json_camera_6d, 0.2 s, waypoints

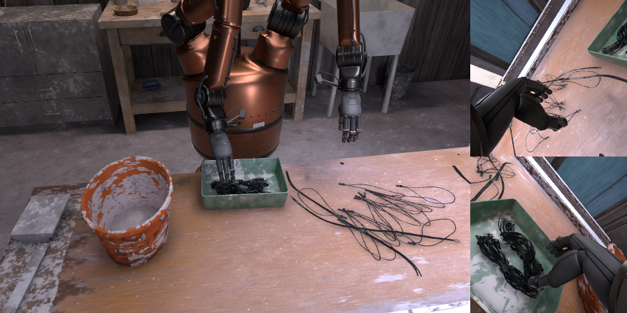R -19 42 1069, 11 82 56, 17 54 -82, 62, tips 12 2 104, 18 76 105, 3 76 105, -11 77 102. L 309 -68 1070, 1 82 57, 1 -57 82, 53, tips 12 -7 105, 18 -72 105, 3 -72 105, -10 -73 102. Camera 720, 0 -82 -57
{"right": {"position": [-0.019, 0.042, 1.069], "rotation": [0.980, -0.183, 0.080, 0.169, 0.542, -0.823], "gripper": 0.062, "thumb": [0.012, 0.002, 0.104], "index": [0.018, 0.076, 0.105], "middle": [0.003, 0.076, 0.105], "ring": [-0.011, 0.077, 0.102]}, "left": {"position": [0.309, -0.068, 1.070], "rotation": [-1.000, -0.003, 0.013, 0.013, -0.568, 0.823], "gripper": 0.053, "thumb": [0.012, -0.007, 0.105], "index": [0.018, -0.072, 0.105], "middle": [0.003, -0.072, 0.105], "ring": [-0.010, -0.073, 0.102]}}

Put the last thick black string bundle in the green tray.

{"right": {"position": [-0.028, 0.010, 1.046], "rotation": [0.980, -0.183, 0.081, 0.169, 0.544, -0.822], "gripper": 0.062, "thumb": [0.012, 0.002, 0.104], "index": [0.018, 0.077, 0.105], "middle": [0.003, 0.076, 0.105], "ring": [-0.011, 0.077, 0.102]}, "left": {"position": [0.309, -0.068, 1.070], "rotation": [-1.000, -0.002, 0.014, 0.013, -0.568, 0.823], "gripper": 0.053, "thumb": [0.012, -0.007, 0.105], "index": [0.017, -0.073, 0.105], "middle": [0.003, -0.073, 0.104], "ring": [-0.010, -0.073, 0.102]}}
